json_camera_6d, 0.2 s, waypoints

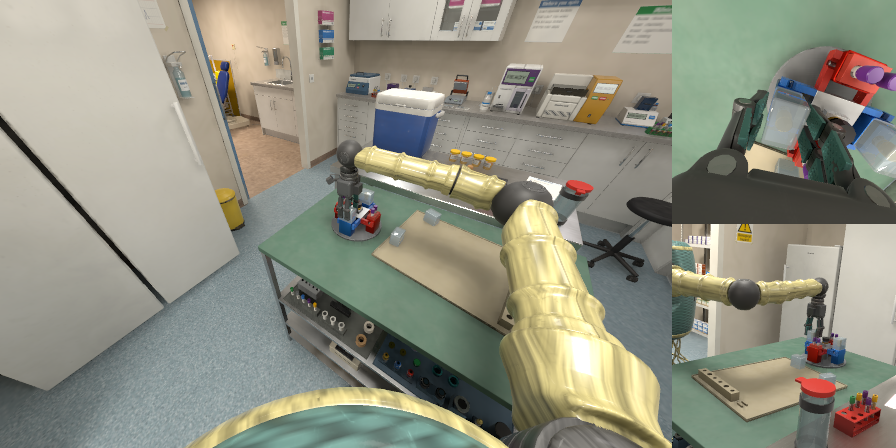R 47 -52 880, 1 77 63, 54 -54 65, 50. Base. Head -12 40. Camera 648, 0 -77 -64
{"arm": {"position": [0.047, -0.052, 0.880], "rotation": [-0.839, -0.337, 0.427, 0.543, -0.535, 0.647], "gripper": 0.050}, "base": [0.000, 0.000, 0.000], "head": [-0.201, 0.694]}

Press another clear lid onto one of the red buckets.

{"arm": {"position": [0.047, -0.078, 0.857], "rotation": [-0.838, -0.338, 0.428, 0.546, -0.539, 0.642], "gripper": 0.050}, "base": [0.000, 0.000, 0.001], "head": [-0.184, 0.693]}
